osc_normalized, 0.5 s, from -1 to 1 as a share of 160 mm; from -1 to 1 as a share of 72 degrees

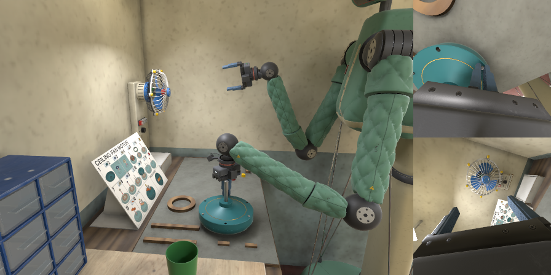R 701 1 1346, 98 11 -17, -10 -42 -90, 110. L 610 362 903, 0 0 -100, -59 -81 0, 7. Base. Camera 401 1270 1403, 30 -92 -27, -95 -31 0

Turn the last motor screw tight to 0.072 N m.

[-0.001, 0.004, 0.001, 0.000, 0.000, 0.000, -1.00, 0.004, 0.004, -0.004, -0.002, 0.001, -0.629, 1.00, 0.000, 0.000, 0.000]
